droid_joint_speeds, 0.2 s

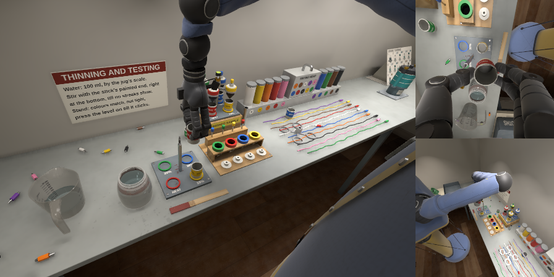R joints 107 23 -108 120 -73 7 14, 613 -18 282, 1 -1 -100, -99 13 -1, 36, tips 0 -30 177, 15 30 178, -15 28 178. Torso joints 832. Base. Camera 154 286 695, 60 -49 -63, -58 -81 7

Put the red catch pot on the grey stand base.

[-0.20, -0.37, -0.23, -0.37, 0.25, -0.19, -0.02, 0.86, 0.000, 0.014, -0.005, 0.000, -0.005, 0.000, 0.000, -0.010, 0.000, 0.005, 0.000, 0.000, 0.00]
